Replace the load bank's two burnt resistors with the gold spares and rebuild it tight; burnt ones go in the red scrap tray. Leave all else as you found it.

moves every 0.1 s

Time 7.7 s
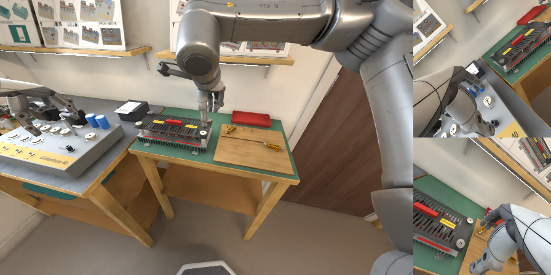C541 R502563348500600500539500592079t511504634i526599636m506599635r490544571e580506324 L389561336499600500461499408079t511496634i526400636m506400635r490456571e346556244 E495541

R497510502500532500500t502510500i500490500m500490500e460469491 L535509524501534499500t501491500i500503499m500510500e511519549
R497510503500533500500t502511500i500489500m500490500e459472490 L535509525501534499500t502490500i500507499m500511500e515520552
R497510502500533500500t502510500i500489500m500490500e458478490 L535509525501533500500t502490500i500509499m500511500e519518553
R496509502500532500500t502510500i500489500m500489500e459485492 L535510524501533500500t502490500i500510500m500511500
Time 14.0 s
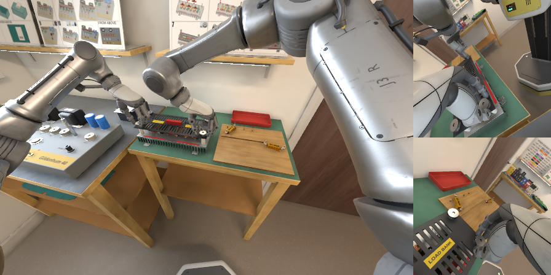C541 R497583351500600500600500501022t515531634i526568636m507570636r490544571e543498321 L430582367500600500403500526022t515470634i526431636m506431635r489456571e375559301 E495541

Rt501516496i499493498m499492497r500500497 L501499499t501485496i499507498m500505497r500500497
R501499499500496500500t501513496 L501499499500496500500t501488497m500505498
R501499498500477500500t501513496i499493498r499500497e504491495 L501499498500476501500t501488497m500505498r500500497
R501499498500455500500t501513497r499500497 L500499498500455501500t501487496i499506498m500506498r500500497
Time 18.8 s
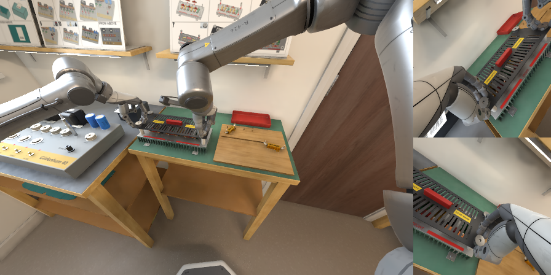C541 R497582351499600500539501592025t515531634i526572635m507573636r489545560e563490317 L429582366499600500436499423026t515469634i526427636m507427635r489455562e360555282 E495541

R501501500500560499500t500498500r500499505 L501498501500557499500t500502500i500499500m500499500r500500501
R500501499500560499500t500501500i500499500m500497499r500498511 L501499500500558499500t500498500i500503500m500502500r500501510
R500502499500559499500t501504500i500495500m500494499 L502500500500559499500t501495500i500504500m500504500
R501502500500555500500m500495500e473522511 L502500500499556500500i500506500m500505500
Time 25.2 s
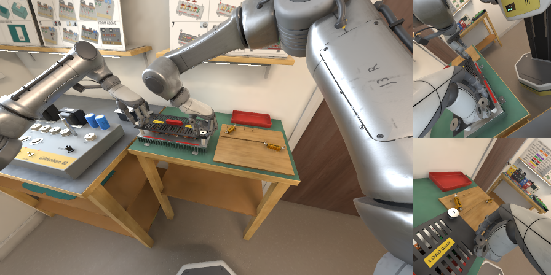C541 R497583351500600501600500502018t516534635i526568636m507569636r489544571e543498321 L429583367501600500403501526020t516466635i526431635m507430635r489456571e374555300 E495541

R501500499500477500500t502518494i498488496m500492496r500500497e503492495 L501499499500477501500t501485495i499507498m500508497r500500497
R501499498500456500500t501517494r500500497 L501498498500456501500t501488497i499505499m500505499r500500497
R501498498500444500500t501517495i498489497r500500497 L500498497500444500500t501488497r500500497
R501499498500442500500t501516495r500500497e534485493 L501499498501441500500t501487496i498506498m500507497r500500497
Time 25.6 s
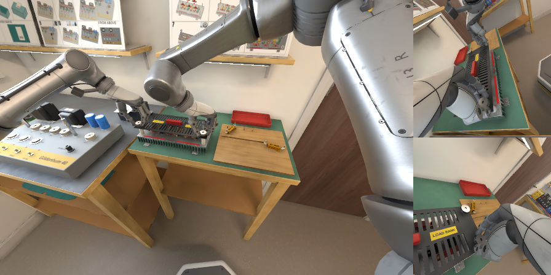C541 R497583351500600500586500551017t516535634i527568636m507568635r489544567e548493319 L429582367499600499403499475018t516465634i526431635m506430636r489456566e365554290 E495541

R502499499500441501500t501516495r500501497 L502499499501443500500t501486496i498507498m500508497r500499497
R502499499500441501500t501516495r500501497 L502499498501445500500t501484495i498508498m500509497r500499497
R502499499500442500500t501516495r500501497e555502497 L502499499501445500500t501484495r500499497
R502499499500442500500t501517495r500501497 L501499499501445500500t501484495r500499497
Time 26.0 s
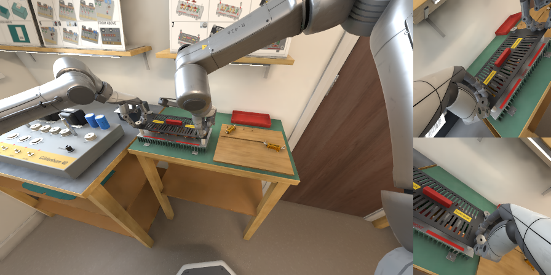C541 R497583351500600500520500598017t516534634i526568636m507568635r489545563e568490316 L429582366499600499450499413018t516465634i525431635m507431635r489455562e359551281 E495541

R501499499500442501500t501517495e561517498 L501499499501444500500t501484495
R502499499500447501500t501513496i498492497m500495498 L502499499501446501500t500488496i499506498m500506497
R501498499500466501500t500504499i500497499m500498499r500500501 L501498499501464501500t500496499i500502499m500502499r500500501
R501498499500489501500t500499500i500501500m500501500 L500498499501489501500t500501500i500499500m499500500
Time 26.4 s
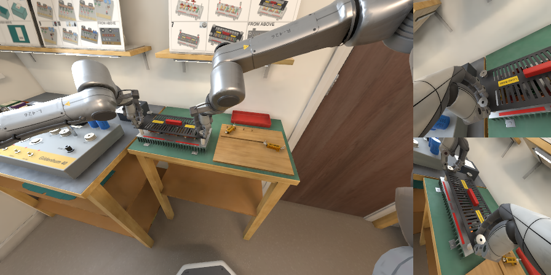C541 R497583350501600501455500589017t516534634i526568636m507568635r489546561e587496315 L429582366500600500513500401018t516465634i526431635m507430635r489454560e363551288 E495541

R500497499499520501500 L499497498500520501500m500499500
R499497498499544501500i500501500m500501500e456481501 L499497498499544500500i500499500m500499500
R498497499500556500500t500499500m500501500 L498498499500555500500t500501500i500499500m500499500
R499498499501559499500t500497500i500502500m500502500 L498498500500557499500t500503500i500497500m500498500
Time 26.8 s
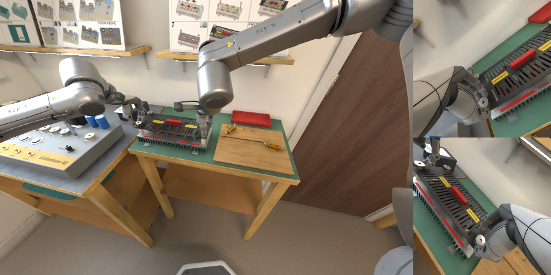C541 R497582351499600499497501600021t516533634i527570636m507572635r489546562e575491316 L429582366499600499469499405022t516467634i526429636m506428636r489454562e360550282 E495541

R500500500500560499500t499496500i499505500m500504500r500499503e436495505 L500498500500556499500t499504500i499496500m500496500
R501500500500560499500i499504500r500499505 L501498501500555499500
R501500500500560499500t500498500r500499506 L501499501500556499500t500502500i500499500m500499500r500501502
R501501499500560499500t500503500i500495499m500498500r500499506 L502499500500558498500t500498500i501503500m500503500r500502510
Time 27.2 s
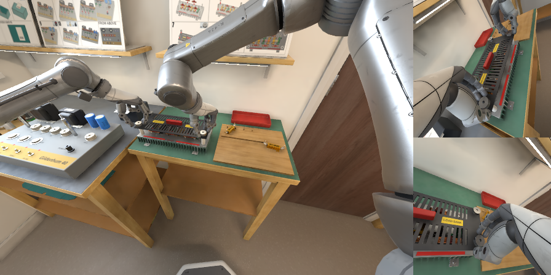C541 R497582351499600500565501576029t515529634i526574636m507575635r489545566e553491318 L429582367499600500416499445029t515471634i525425636m506425636r489454562e362551285 E495541

R501502499500560499500t501506500i500492499m500495500e463520510 L503500500500559498500t501495500i500506500m500506500
R501502499500556499500t501505500m500495500 L503500500500556499500i500506500m500506500
R501500499500536499500t501504500i499500500m500495500 L503499499500537500500t501496500i500506499m500503499
R501500498500514500500t500499500i499501500m500495500 L502498498499516500500t500499500i500501499m500500499
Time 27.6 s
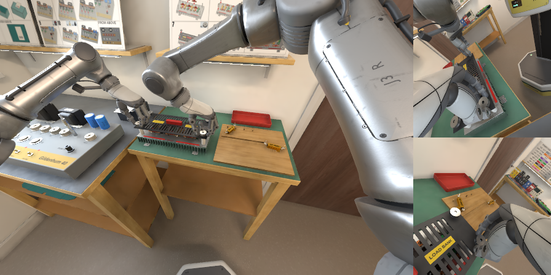C542 R497583351500600500600500507020t516533635i526569636m507571636r489544571e543497320 L429583367501600501402500520021t516467634i526430636m506430636r489456571e373554299 E495541

Rt500503499i500497499m500499499 Lt500494498i499504499m500503499r500500499
Rt501509497i500493498m500497498r500500499 Lt501487496i499506498m500506498r500500497
R501499499500496500500t501513497i499491498m499495498r500500497 L501499499500496500500t502483494i499508498m500509497
R501499499500477500500t501512497 L501499499500476501500t501484495r500500497
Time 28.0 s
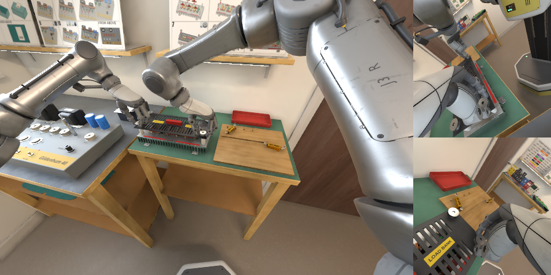C542 R497583350500600500600500504018t516534634i526569635m507569635r489544570e543498321 L429582366501600500403501525018t516466634i526432635m506431635r489456569e373554299 E495541

R501499499500456500500t501512497r500500497 L501499499500455501500t501484495r500500497
R501499498500444500500t501513496m500496498r500500497e523483491 L501499498501444500500t501485495m500508497r500500497
R501499499500442500500t501514496i498490497m500495498r500500497 L501499498501442500500t501484495r500500497
R502499499500442500500t501515495i498489497m500494497r500501497 L501499498501444500500t501484495r500499497
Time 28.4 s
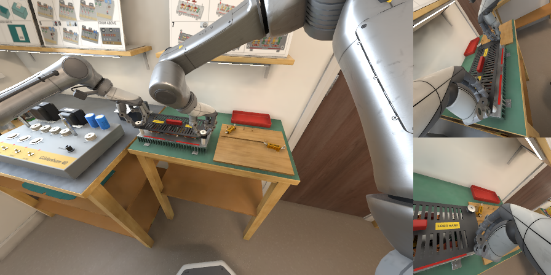C541 R497583351500600500573500568017t516535634i526569636m506568635r489544566e552491318 L429582367499600499411499455017t516465634i526432635m507431635r489456565e362552286 E495541

R502499499500442501500t501515495r500501497 L501499499501446500500t501485495i498508498r500499497
R502499499500441501500t501516495r500501497e556501497 L501499499501446500500t501485495r500499497
R502499499500442501500t501516495r500501497 L502499499501445500500t501485495
R501499499500443500500t500516495 L501499499501444500500t501485495r500499498
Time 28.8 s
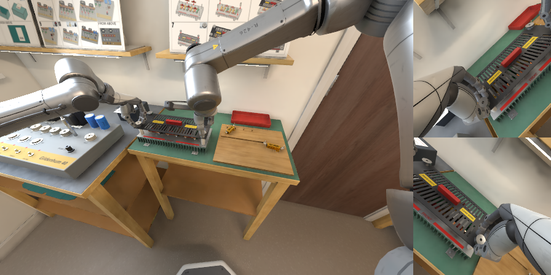C541 R497583351500600500499500600017t516535634i526569636m506568635r489545562e573491316 L429582366500600499467499406017t516465634i526432635m507431635r489455561e359549281 E495541

R501499499500447501500t500512497i499492498m500496499 L501499499501447500500t501489497i499506498m500507498
R501498500500466501500t500504499i500497499m500498499r500500501 L501498499501465500500t500496499i500502499m500502499r500500501
R501498499500489501500t500499500i500501500m500500499e512506499 L500497499500488501500t500501500i500499500m500499500
R499497498500520500500m500501500 L499498498499520500500
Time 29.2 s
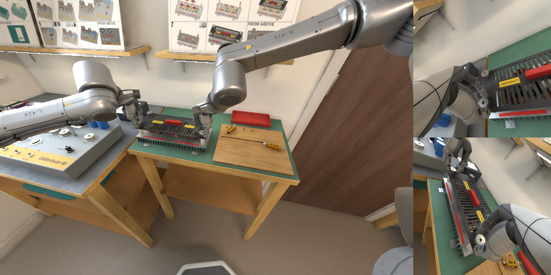C542 R497583350500600500451500587018t516533634i526569636m506568635r489546561e588497315 L429582366500600501517500401019t516466634i526432635m507430635r489455561e362550287 E495541

R498497498500544500500i500501500 L499497498499544500500i500499500m500499500
R498497499500556500500t500499500i500501500m500501500e440480502 L498498498500555499500t500501500i500499500m500499500
R499499499500559500500t500497500i500503500m500502500 L499498499501556499500t500503500i500498500m500497500
R501499500501560499500i500504500m500503499 L501498500501556499500
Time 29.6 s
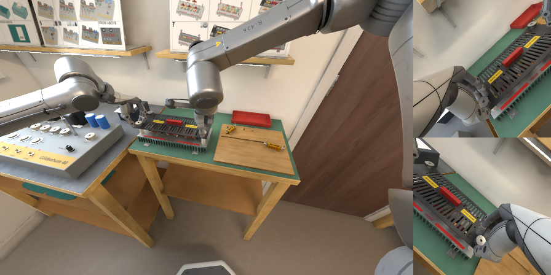C541 R497582351499600499518501598023t515532634i526571636m506572635r489546562e569490316 L429582366499600499451499413024t516468634i526427636m507427636r489455562e359549281 E495541

R502499500501561499500e440502505 L501497501501555499500i499499499m500498499
R501500500500560499500t500498500m500501500r500499501 L501498501500556498500
R501501499500560499500t500502500i500496500r500498510 L502499501500558498500t500499501i500503500m500502500r500502509
R501502499500560499500t501505500i500493499m501497501r500498509 L503500501500559499500t501497500m500504500
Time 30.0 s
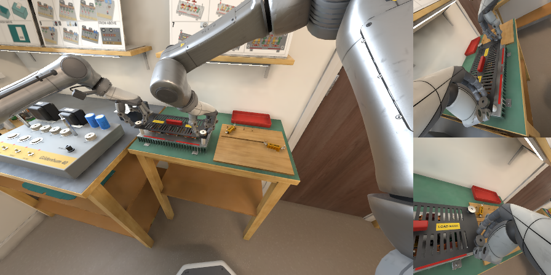C541 R497582351499600500585501552027t515530634i526573636m506574635r489544565e550492318 L429582367499600500404500474027t515469634i525427635m507426635r489456564e364551289 E495541

R501502500500556499500i500493499m501496500e472522511 L503499500500555499500t501496500i500504500m500504500r500501507
R502500499499536499500t501504500i499498499m500496500 L503498499499537499500t501495500i500501500m500500501
R501499498499514499500t500499500i499500500m500498500 Li500499500m500499500
Rt500506498i499497499m500498499 Lt500497499i500503499m500502499
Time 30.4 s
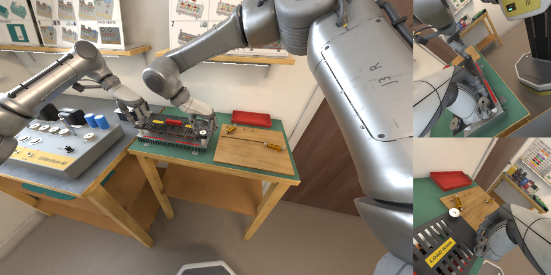C542 R496583351500600500600500502021t516533635i526569635m507571635r489543571e542498320 L429582366501600500403501526022t516466635i526429636m507428636r489457571e373553299 E495541

Rt501511496i499493498m500496498r500500497 Lt501491497i499506499m500506498r500500498
R501499499500496500500t501513496i499491498m499494498 L502499499500496500500t501485495i499509498m500508498r500500497
R502499498500477500500t501514496i498490498m499494498r500500497 L502499499500477501500t501484495m500508497r500500497
R502499498501456500500t501511497i499492498m500495499r500500497 L501499499500456501500t501488497i499505499m500505499r500500497
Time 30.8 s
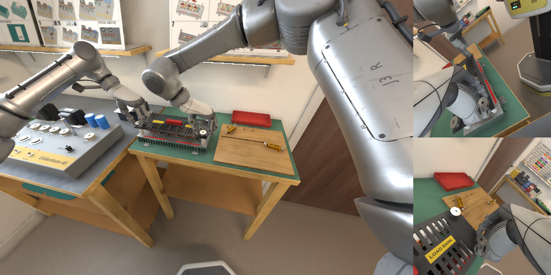C542 R497583350500600500599500514017t516535634i526569636m506569635r489543568e543496320 L429582366500600499401500514018t516465634i526432635m507430635r489457568e371553296 E495541

R502499497501444500500t501511497m500497499r500500497e525483491 L501498498501444500500t501489497r500500497e468492461
R502499498500441500500t501513496i499492497m500496498r500501497 L501499498501442500500t501487496i499506498m499506498r500500497
R502499499500441500500t501515496i498491497m500495498r500501497 L501499499501443500500t501486496i499508498m499508497r500500497
R502499499500441501500t501515495i498490497r500501497e549494496 L502499499501446500500t501485495m499509496r500499497
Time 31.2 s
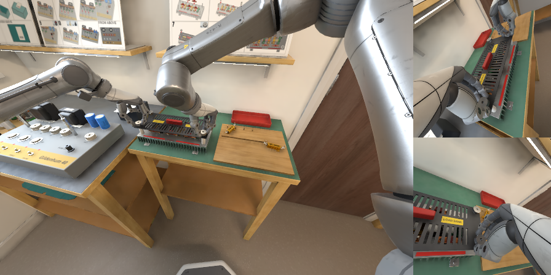C541 R497582351500600500558500582017t516535634i526569635m506569634r489544564e557490317 L429582367499600499421499439018t516465634i526432635m507430635r489457565e360548283 E495541

R502499499500442501500t501515495r500501497 L502499499501447500500t501484495m500508497r500499497
R502499499500442500500t501515495 L502499499501446500500t501484495
R502499499500442500500t501515495r500501498 L502499499501444500500t501485495i498508497r500499498
R502499500500446501500t500511497i499493498m500496499r500501499e558523498 L501499500501447500500t501488496i499506498m500506498
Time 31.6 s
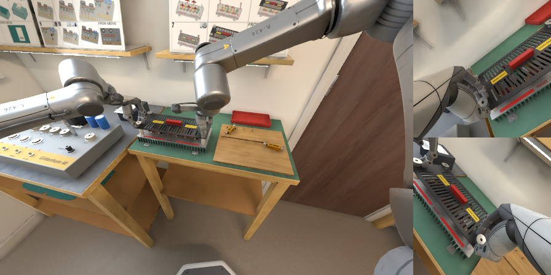C541 R497583351501600500489500599017t516535634i526569635m506569635r489545561e580493316 L430582366500600499476499403018t516465634i526432635m507430635r489456562e360547283 E495541

R502498500500465502500t500504499i500498499m500499499r500500501 L501498500501465501500t500496499i500502499m500502499r500500501
R501497500500489502500t500499500i500501500m500501500 L500497499500488501500t500499500i500499500m500499500
R499497499500520501500 L499497499500520500500t500499500
R499497498500543500500i500501500m500501500 L498497498500544500500t500500499i500499501m500499500
